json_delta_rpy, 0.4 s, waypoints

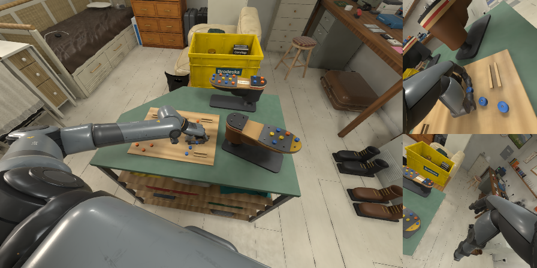R 505 -335 1282, 0 0 -100, 100 0 0, 96, tips 17 -13 122, 29 106 123, 6 107 125, -18 107 121. L 505 197 746, 1 0 -100, -60 80 0, 3, tips 17 -31 107, 25 -58 108, 6 -44 72, -13 -40 64. Base. Head 21 53. Camera 119 27 1368, 57 22 -79, 36 -93 0

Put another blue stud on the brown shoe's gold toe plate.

{"right": {"position": {"x": 0.4, "y": 0.0, "z": -0.1}}, "left": {"position": {"x": 0.2, "y": -0.2, "z": 5.4}, "grip": 0.00, "thumb": {"thumb_x": 1.1, "thumb_y": -2.4, "thumb_z": -0.7}, "index": {"index_x": 0.0, "index_y": 2.5, "index_z": -1.0}, "middle": {"middle_x": 0.0, "middle_y": 0.0, "middle_z": -4.0}, "ring": {"ring_x": 0.0, "ring_y": -0.2, "ring_z": -4.0}}}
